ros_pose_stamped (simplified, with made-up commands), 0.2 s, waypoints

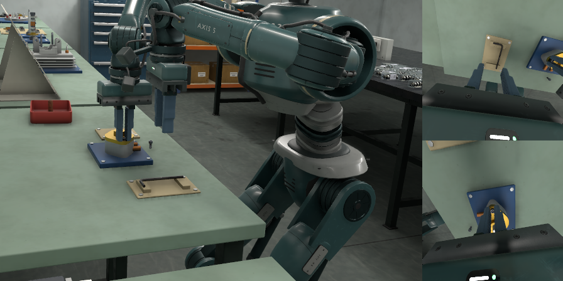R 452 29 63, 0 0 -100, 100 7 0, 9. L 419 212 139, 0 0 -100, -1 -100 0, 38. Base. Camera 735 1183 417, -38 -88 -29, -92 38 7
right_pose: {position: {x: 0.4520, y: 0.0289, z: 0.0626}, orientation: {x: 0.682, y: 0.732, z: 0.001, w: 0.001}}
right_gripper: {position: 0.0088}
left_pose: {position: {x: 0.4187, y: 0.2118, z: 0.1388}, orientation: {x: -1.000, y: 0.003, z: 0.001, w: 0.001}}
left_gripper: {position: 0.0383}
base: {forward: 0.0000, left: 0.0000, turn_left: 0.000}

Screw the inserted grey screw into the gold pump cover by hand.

right_pose: {position: {x: 0.4522, y: 0.0287, z: 0.0628}, orientation: {x: 0.681, y: 0.732, z: 0.001, w: 0.001}}
right_gripper: {position: 0.0178}
left_pose: {position: {x: 0.4189, y: 0.2109, z: 0.1395}, orientation: {x: -1.000, y: 0.003, z: -0.001, w: 0.005}}
base: {forward: -0.0001, left: -0.0001, turn_left: 0.000}
